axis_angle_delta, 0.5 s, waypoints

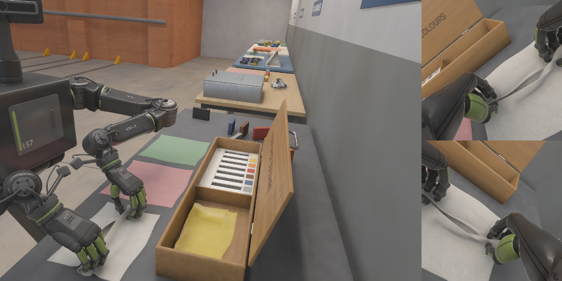R 397 -180 815, 0 9 -100, 99 15 2, 16, tips 16 38 121, 21 61 124, 4 76 125, -13 66 122, -28 68 109. L 387 -13 815, 2 -11 -99, -100 1 -3, 12, tips 16 -39 121, 21 -61 124, 3 -72 125, -13 -64 122, -28 -66 109. Base. Camera 804 -595 1357, -27 88 -39, 94 32 7

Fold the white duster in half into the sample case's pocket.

right position: -0.8 0.0 -0.6; rotation: -0.04 1.00 0.01 1.2; gripper: 0.6; thumb: 0.0 0.1 0.0; index: 0.0 -0.3 -0.1; middle: 0.0 -1.2 -0.2; ring: 0.0 -0.4 0.0; little: 0.1 -0.4 0.0
left position: -0.6 0.0 -0.5; rotation: 0.02 1.00 -0.08 1.0; gripper: 0.7; thumb: 0.0 0.1 0.1; index: 0.0 0.2 0.0; middle: 0.1 1.0 -0.1; ring: 0.0 0.3 0.0; little: 0.1 0.4 0.0
base: 0.0 0.0 0.0
